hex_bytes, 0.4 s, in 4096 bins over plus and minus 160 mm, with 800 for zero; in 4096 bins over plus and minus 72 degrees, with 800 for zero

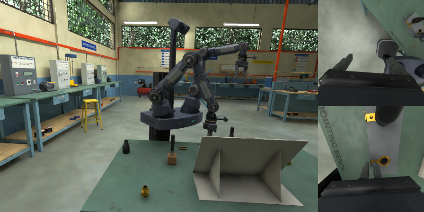R 337 420 1037, -1 100 0, -6 0 -100, 12. L 645 15 1373, 0 100 0, -80 0 -59, 110. Base. Camera 515, 1 19 98, 100 -3 0

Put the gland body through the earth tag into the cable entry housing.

646A086CD7FE7FB7A7881800800800800800800000800800800
